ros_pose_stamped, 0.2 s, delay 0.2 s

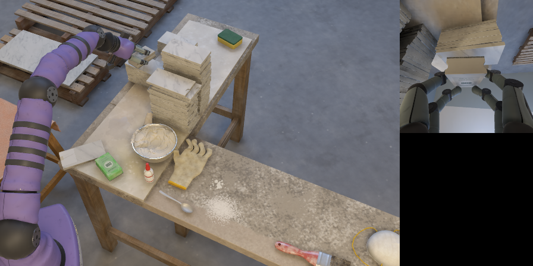R 529 656 158, 62 31 -72, -50 86 -6, 50, tips 19 -33 147, 18 33 147, -18 18 144, -18 -18 144. Camera 352 -620 1245, 19 60 -78, 95 -31 -1
pose: {position: {x: 0.5289, y: 0.6560, z: 0.1578}, orientation: {x: -0.251, y: 0.892, z: 0.072, w: 0.369}}
gripper: {position: 0.0499}
thumb: {thumb_x: 0.0188, thumb_y: -0.0331, thumb_z: 0.1468}
index: {index_x: 0.0184, index_y: 0.0328, index_z: 0.1471}
middle: {middle_x: -0.0184, middle_y: 0.0178, middle_z: 0.1439}
ring: {ring_x: -0.0184, ring_y: -0.0177, ring_z: 0.1439}

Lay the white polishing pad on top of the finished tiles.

pose: {position: {x: 0.5377, y: 0.6580, z: 0.1562}, orientation: {x: -0.253, y: 0.892, z: 0.073, w: 0.369}}
gripper: {position: 0.0346}
thumb: {thumb_x: 0.0188, thumb_y: -0.0180, thumb_z: 0.1438}
index: {index_x: 0.0174, index_y: 0.0109, index_z: 0.1411}
middle: {middle_x: -0.0184, middle_y: 0.0114, middle_z: 0.1421}
ring: {ring_x: -0.0184, ring_y: -0.0113, ring_z: 0.1421}
